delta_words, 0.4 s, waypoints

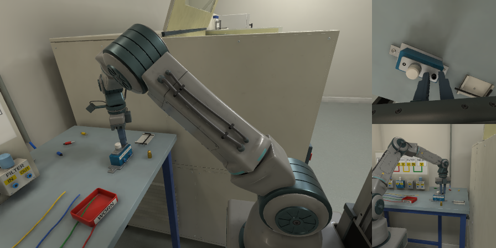R -263 382 659, -1 100 0, -22 0 98, 16. Base. Camera 453, -2 44 90, 100 5 0

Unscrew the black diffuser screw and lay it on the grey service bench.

R right 0 cw 3 close 16 B500500500
